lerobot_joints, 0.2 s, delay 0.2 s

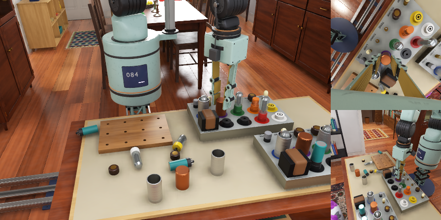R joints -26 37 122 2 21 85, 598 287 112, -1 1 -100, 87 50 0, 38. Torso joints 154. Base. Camera 1453 -40 617, -85 12 -52, 16 99 -3
{"j1.pos": -26.5, "j2.pos": 37.1, "j3.pos": 122.0, "j4.pos": 1.8, "j5.pos": 21.1, "j6.pos": 85.0, "grip.pos": 21, "t1.pos": 153.7, "forward.pos": 0.0, "left.pos": 0.0, "turn_left.pos": 0.0}

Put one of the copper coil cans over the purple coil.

{"j1.pos": -26.5, "j2.pos": 37.4, "j3.pos": 122.1, "j4.pos": 1.8, "j5.pos": 20.7, "j6.pos": 84.9, "grip.pos": 29, "t1.pos": 153.7, "forward.pos": 0.0, "left.pos": 0.0, "turn_left.pos": 0.0}
